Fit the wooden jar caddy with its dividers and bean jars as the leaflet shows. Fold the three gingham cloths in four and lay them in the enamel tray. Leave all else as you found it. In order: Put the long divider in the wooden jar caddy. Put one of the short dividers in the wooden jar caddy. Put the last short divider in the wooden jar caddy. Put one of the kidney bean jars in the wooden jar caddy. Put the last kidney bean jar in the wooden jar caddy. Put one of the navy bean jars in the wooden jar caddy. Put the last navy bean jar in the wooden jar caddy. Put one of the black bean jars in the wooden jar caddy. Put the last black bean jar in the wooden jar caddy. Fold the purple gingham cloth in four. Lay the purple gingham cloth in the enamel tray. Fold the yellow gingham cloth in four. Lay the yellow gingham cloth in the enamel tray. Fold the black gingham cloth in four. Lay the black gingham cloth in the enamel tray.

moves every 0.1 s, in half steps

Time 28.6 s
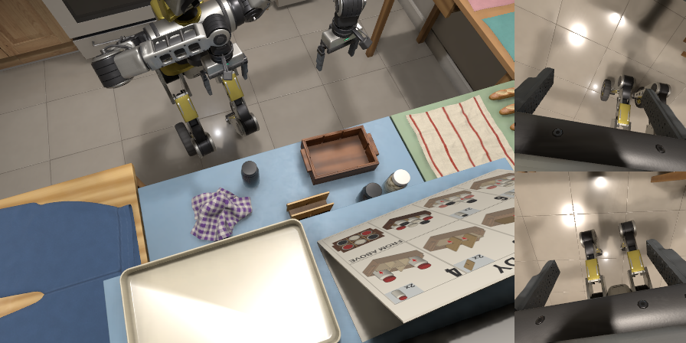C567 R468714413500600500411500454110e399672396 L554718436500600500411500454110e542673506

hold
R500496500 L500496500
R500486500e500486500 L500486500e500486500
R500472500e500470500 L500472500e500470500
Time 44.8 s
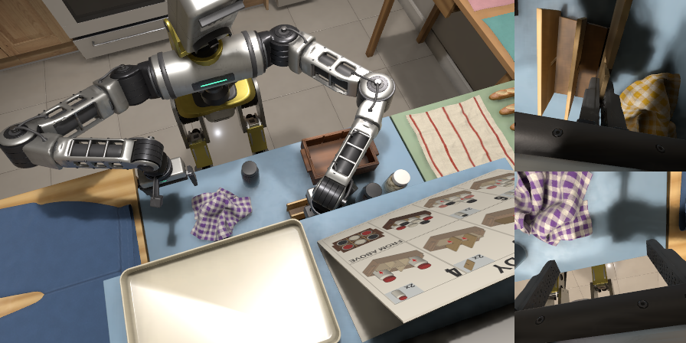C567 R432720330500600500404500473110e360665338 L533738310501600496528496404005e567678375

L499454504479500495500e518470529
L500442508481500494500e516468528
L500436516489500495500e513472525
L502450535496502499500
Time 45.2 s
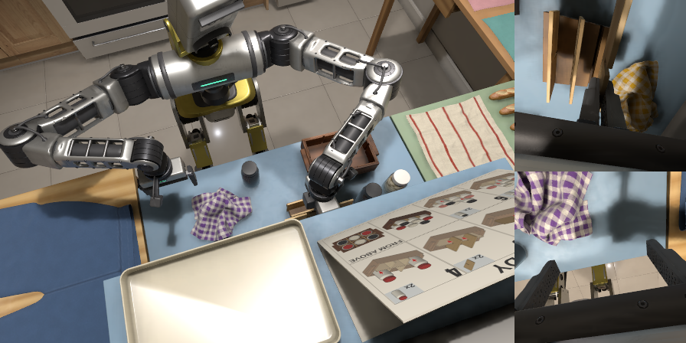C567 R432720330500600500404500473110e360665338 L532726312505598482528482406005e570672381

L506468557504502501500
L509484572508502502500
L508494575510502502500
L508498575512502503500
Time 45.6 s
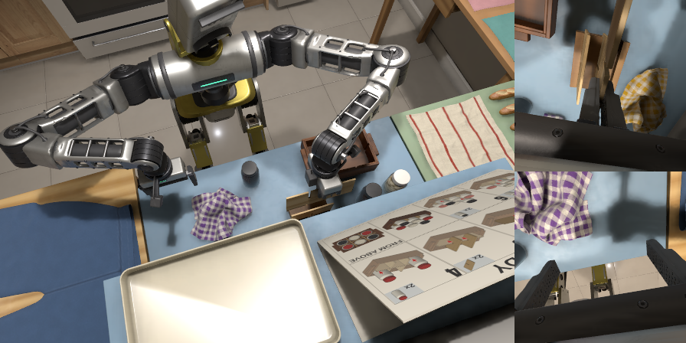C567 R432720330500600500404500473110e360665338 L534721326503599486526486405005e576671391

L510500576512502503500
L517502573509502504500e523504554
L525502571509502504500
L534504567508502502500
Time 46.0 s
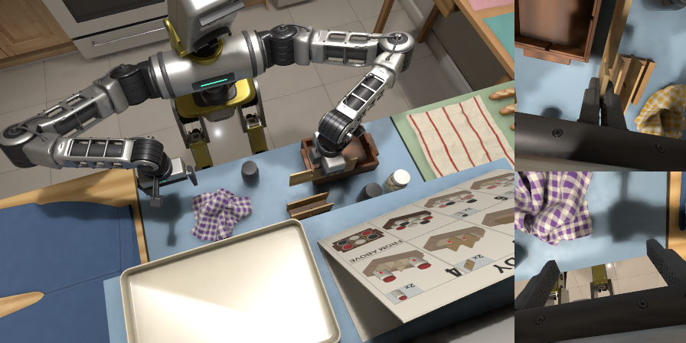C567 R432720330500600500404500473110e360665338 L538721343501600493525493403005e582672403

L541506562506502501500
L542506559506502501500
L544506559
L544506559504502499500
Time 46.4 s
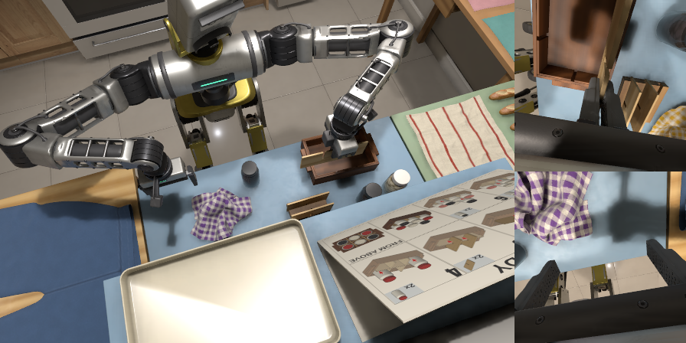C567 R432720330500600500404500473110e360665338 L547723356500600497524497403005e585677419

L542508559506502501500
L535518547
L525530534504500501500
L514534520
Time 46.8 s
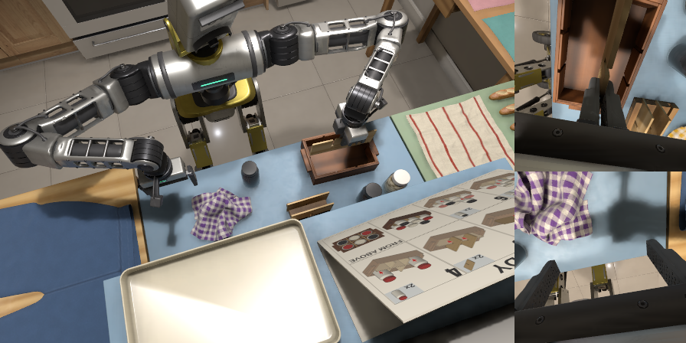C567 R432720330500600500404500473110e360665338 L555727367499600500523500403005e586682432

L505528505
L500516500
hold
hold
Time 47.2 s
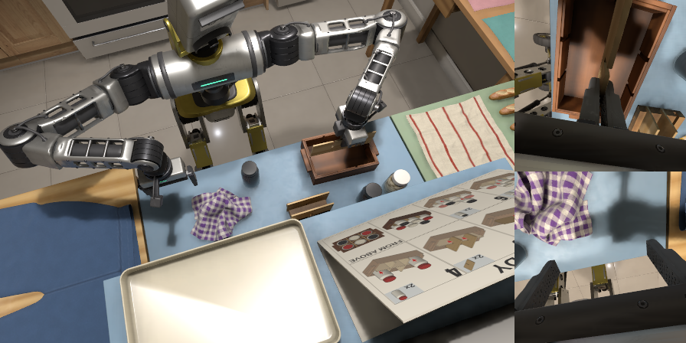C567 R432720330500600500404500473110e360665338 L556731368499600501523501403005e586683433

hold
L500502498
L500506498
L500510498
L500510498
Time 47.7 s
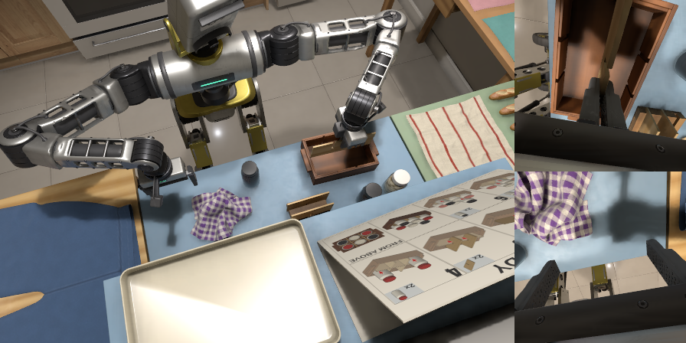C567 R432720330500600500404500473110e360665338 L556732367499600500523501403005e586683433

L500510500
L500510500
L500512500
L500512500
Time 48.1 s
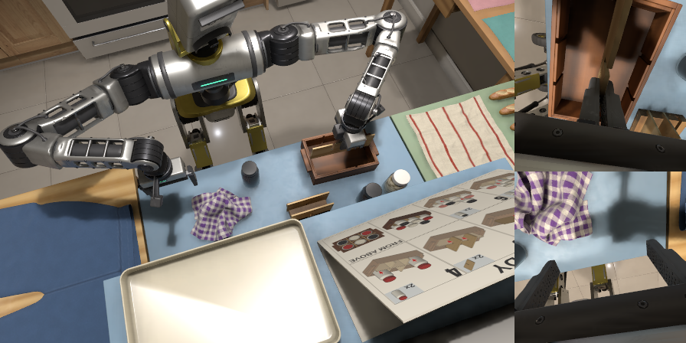C567 R432720330500600500404500473110e360665338 L556735367499600500523501403005e586684433

L500510500
L500510500
L500510500
L500510500
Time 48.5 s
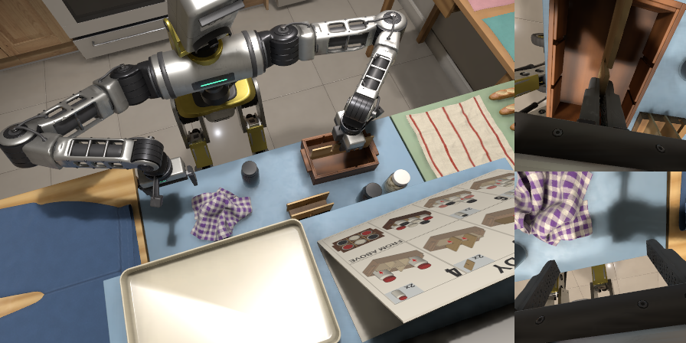C567 R432720330500600500404500473110e360665338 L556737367499600500523501403005e586684433

L500510500
L500510500
L500512500
L500512500
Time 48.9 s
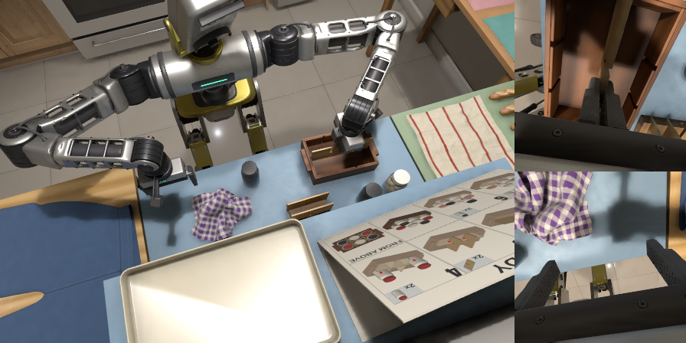C567 R432720330500600500404500473110e360665338 L556740367499600501523501403005e586685433

L498510500
L498510500
L500510500
L500510500
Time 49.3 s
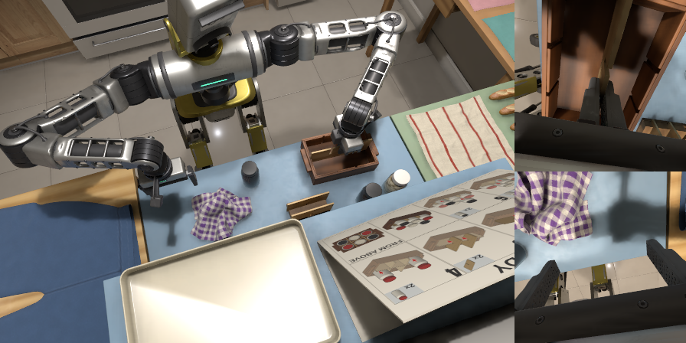C567 R432720330500600500404500473110e360665338 L556742367499600501523501403005e586685433

L500510500
L500512500
L500512500
L500510500
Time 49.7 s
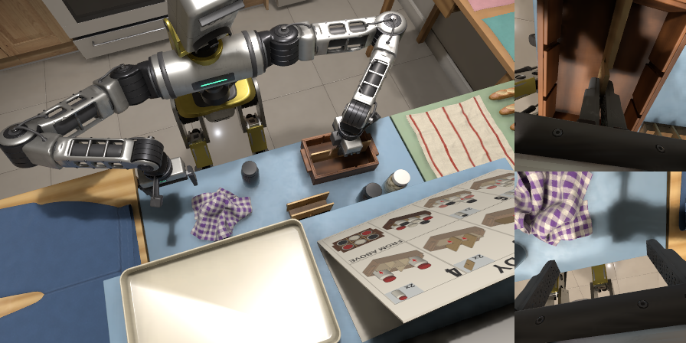C567 R432720330500600500404500473110e360665338 L556745367499600500523501403005e586685433

L500510500
L500510500
L500508500
hold
L500500500500500500500
hold
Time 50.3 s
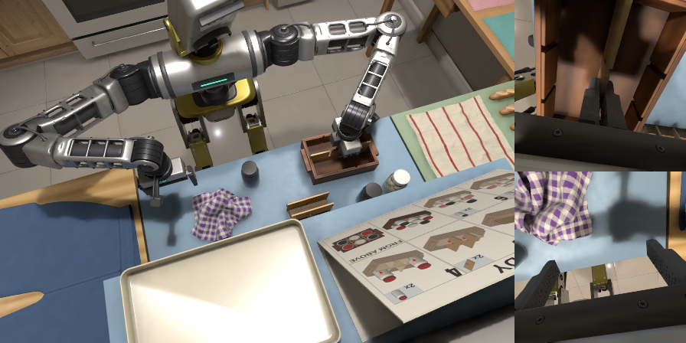C567 R432720330500600500404500473110e360665338 L556746367500600500523501403005e586685433

hold
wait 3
L500500502500500500518
hold
hold
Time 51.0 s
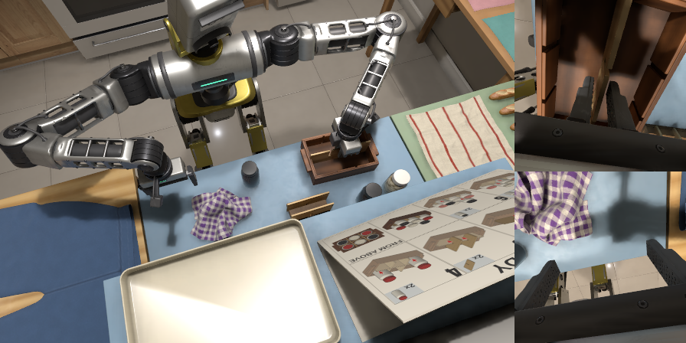C567 R432720330500600500404500473110e360665338 L556746367500600500523500403023e586686433

hold
hold
hold
hold
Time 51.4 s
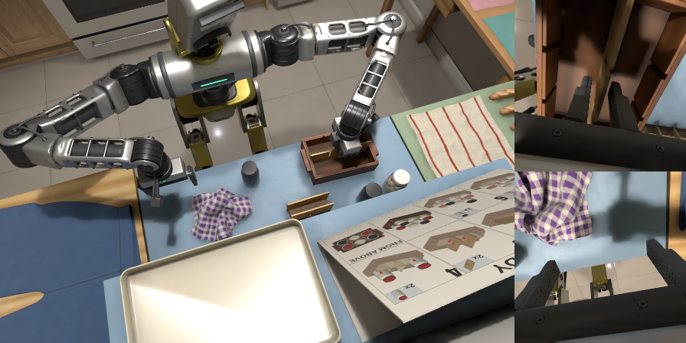C567 R432720330500600500404500473110e360665338 L556746367500600500523501403023e586686433

L500488500
L500474500
L500458498
L499446496
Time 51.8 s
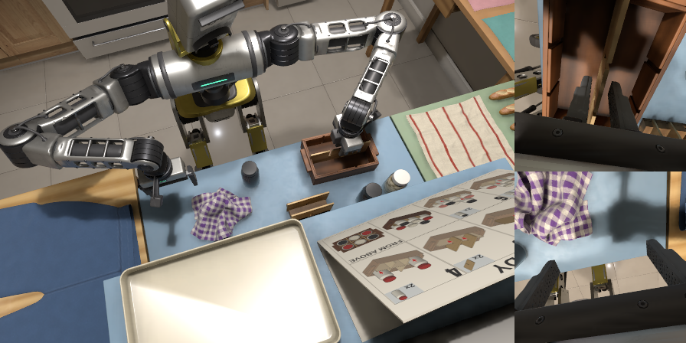C567 R432720330500600500404500473110e360665338 L556740367499600500523500403023e586685433

L488446481
L473456465
L461474453500498500500
L457492445
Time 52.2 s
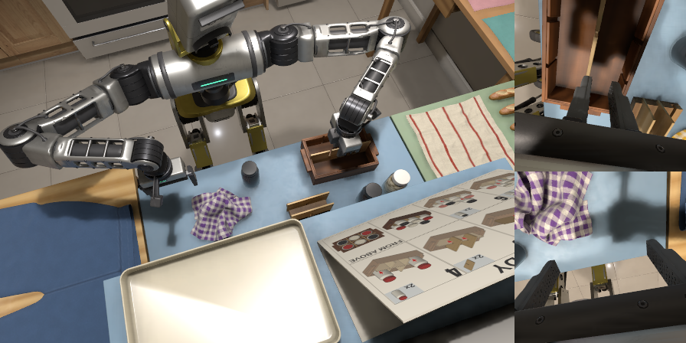C567 R432720330500600500404500473110e360665338 L550731360500600500523500403023e586682423

L454500441500498500500
L452500440e487482419
L454500441500498500500e482482422
L454500441498496500500e479484428
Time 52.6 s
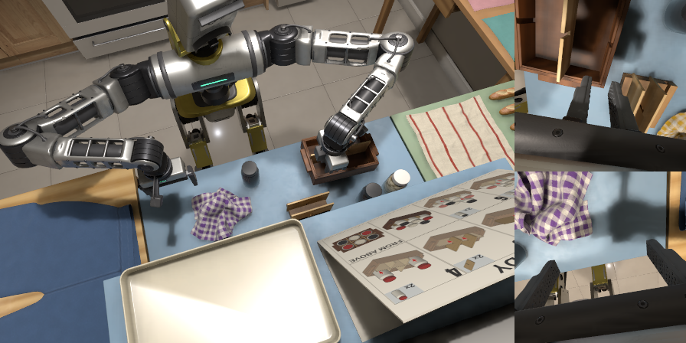C567 R432720330500600500404500473110e360665338 L540730347500600501525501403023e583678405

L454500441
L454498441
L453500443500498502500
L455502443
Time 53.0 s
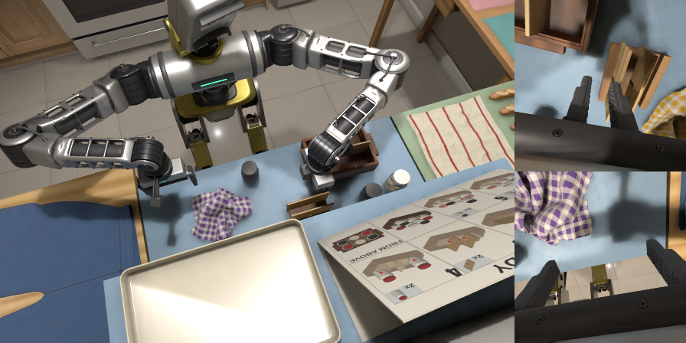C567 R432720330500600500404500473110e360665338 L529731334500600500527500404023e576676389

L462518449498498500500
L468538460
L482552478
L495556493
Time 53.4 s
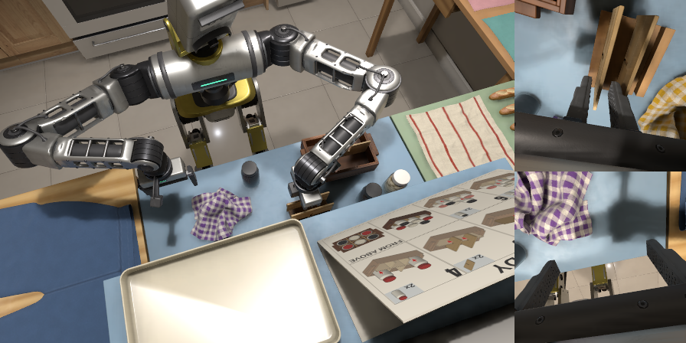C567 R432720330500600500404500473110e360665338 L523738325500600500528500404023e571679379

L500546500e502514500
L500532502
L500516500
hold
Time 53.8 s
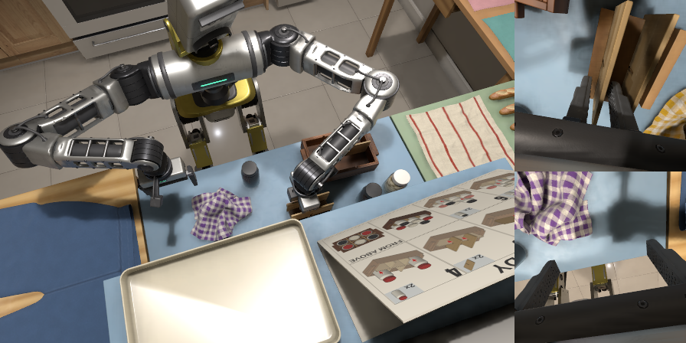C567 R432720330500600500404500473110e360665338 L522745325500600500528500404023e570681379

hold
hold
L500498500500500500489
hold
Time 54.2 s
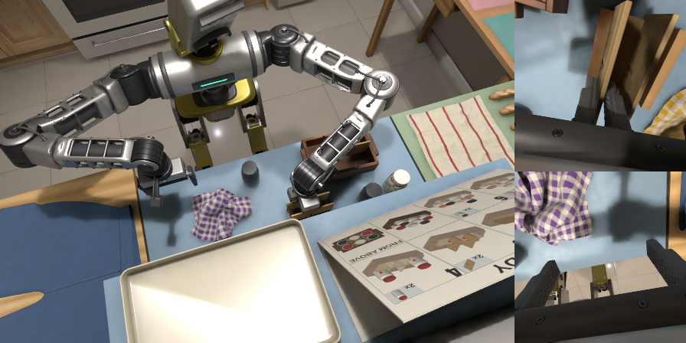C567 R432720330500600500404500473110e360665338 L523745325500600500528500404012e571681379

L500500498
hold
L500500500500500500489
L500500500
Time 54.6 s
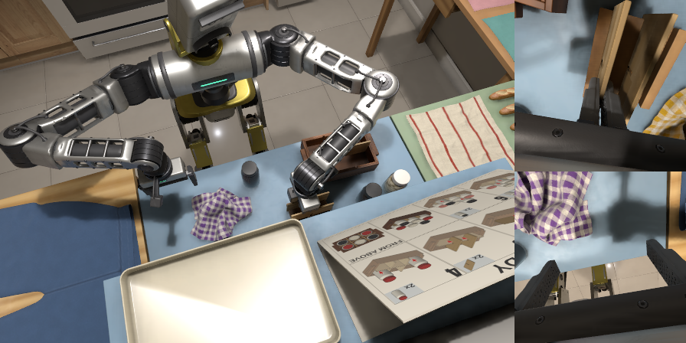C567 R432720330500600500404500473110e360665338 L523745325500600500528500404005e570681379

hold
hold
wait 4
L500488500
L500474500
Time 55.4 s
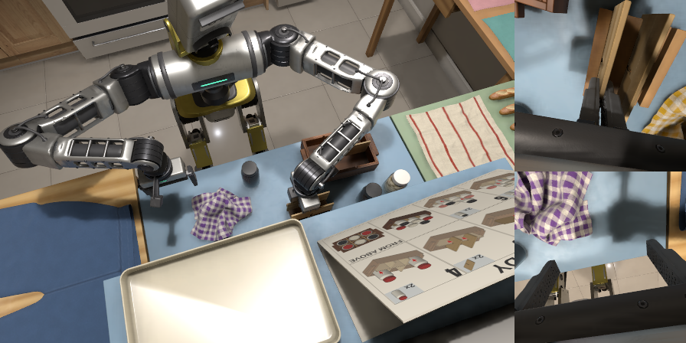C567 R432720330500600500404500473110e360665338 L523743325500600499528500404005e570681379

L500458502
L501444506
L501434513500510500500
L501432523502520500500
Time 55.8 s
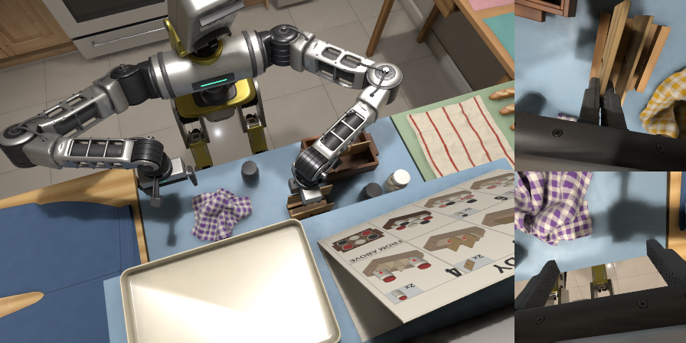C567 R432720330500600500404500473110e360665338 L523731327500600499522499403005e571677381

L506436530502524498500
L511446533500524498500e512472527
L516468530500526500500
L519488527502530500500
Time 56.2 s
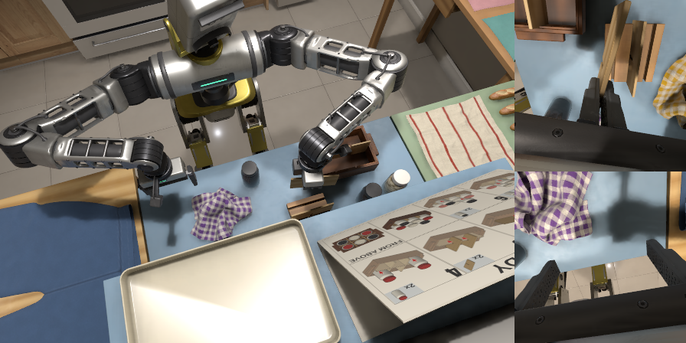C567 R432720330500600500404500473110e360665338 L526721334500600500503500400005e574672386

L525496528502532500500
L528500533500532500500
L529500535500532500500
L531500534500532500500
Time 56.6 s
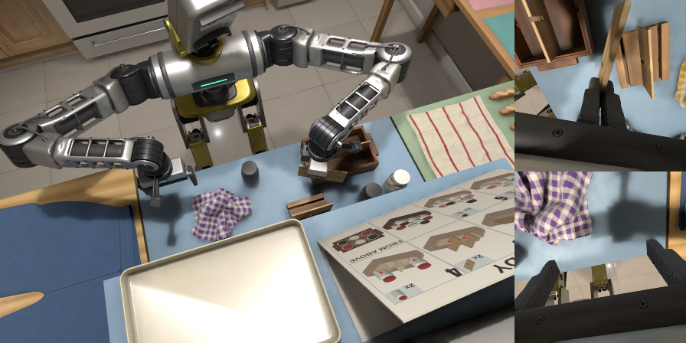C567 R432720330500600500404500473110e360665338 L532721341500600500477500403005e579674394

L531500534500532500500
L530500533502532500500
L530500533502532498500
L531500534500532498500
